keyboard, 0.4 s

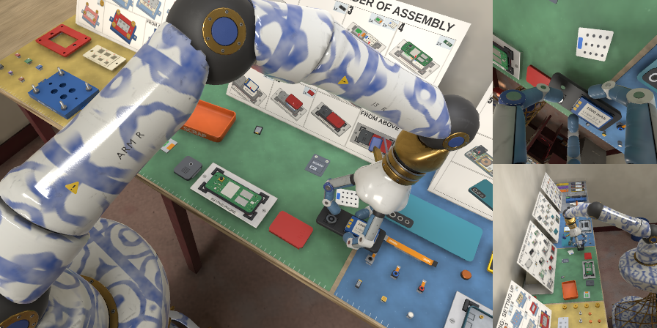R 169 607 313, -35 93 -9, 77 23 -59, 46, tips 0 -27 132, 29 13 135, -31 15 136. Base. Camera 647, -1 81 59, 100 1 0

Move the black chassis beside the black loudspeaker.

> a36 r3 w53 i3 q5 x15
